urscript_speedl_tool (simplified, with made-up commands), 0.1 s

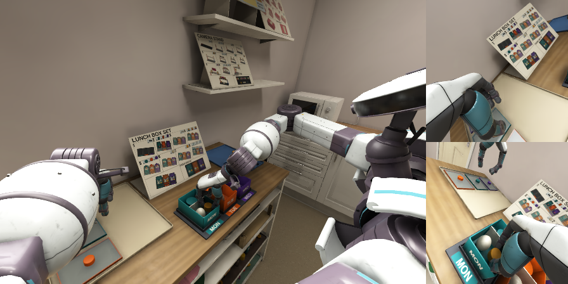R 20 559 619, 5 100 5, -95 3 31, 15, tips 22 34 154, 23 84 156, 9 54 84. L -328 473 496, 0 100 0, 41 0 -91, 43, tips 22 -26 153, 34 -90 155, 9 -90 154. Base. Camera 628, 3 41 91, 100 -7 0

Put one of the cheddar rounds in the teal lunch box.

right: speedl(in_tool([0.000, -0.001, -0.004, 0.00, 0.00, 0.00]), a=5)
right: rq_move(221)
right: set_thumb([0.000, 0.000, 0.000])
right: set_index([0.000, 0.000, 0.000])
right: set_middle([0.000, 0.000, 0.000])
left: speedl(in_tool([0.000, 0.000, 0.000, 0.00, 0.00, 0.00]), a=5)
left: rq_move(160)
left: set_thumb([0.000, 0.000, 0.000])
left: set_index([0.000, 0.000, 0.000])
left: set_middle([0.000, 0.000, 0.000])
set_base([0.000, 0.000, 0.00])
